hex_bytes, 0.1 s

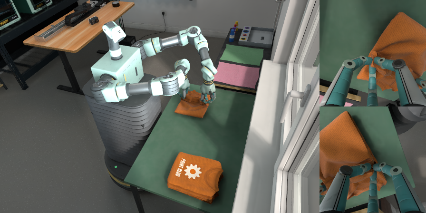R 67 1045 1208, 0 100 0, -11 0 99, 5, tips 0 -13 144, 8 4 144, -8 6 144. L 216 1044 1140, 0 100 0, -81 0 -59, 4, tips 0 11 144, 8 -4 143, -9 -6 144. Base. Camera 1094, -6 68 73, 100 9 0

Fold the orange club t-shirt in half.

7FD80A819800800800FFF8008008008008008008008008007FB7F5818800800800FFF800800800800800800800800800800800800
